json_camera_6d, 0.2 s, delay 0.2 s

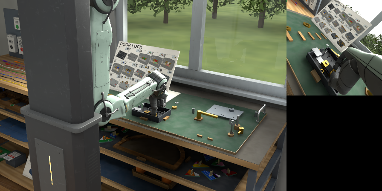R 60 87 1677, -2 90 44, 19 -43 88, 3, tips 23 40 129, 24 69 130, 8 54 76, -13 52 67. Base. Camera 735, 1 -93 -37
{"arm": {"position": [0.060, 0.087, 1.677], "rotation": [-0.981, -0.100, 0.165, 0.193, -0.432, 0.881], "gripper": 0.003, "thumb": [0.023, 0.040, 0.129], "index": [0.024, 0.069, 0.130], "middle": [0.008, 0.054, 0.076], "ring": [-0.013, 0.052, 0.067]}, "base": [0.000, 0.000, 0.000]}

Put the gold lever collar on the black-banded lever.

{"arm": {"position": [0.060, 0.087, 1.677], "rotation": [-0.981, -0.100, 0.165, 0.193, -0.432, 0.881], "gripper": 0.006, "thumb": [0.023, 0.038, 0.128], "index": [0.023, 0.074, 0.130], "middle": [0.008, 0.053, 0.081], "ring": [-0.013, 0.050, 0.072]}, "base": [0.000, 0.000, 0.000]}
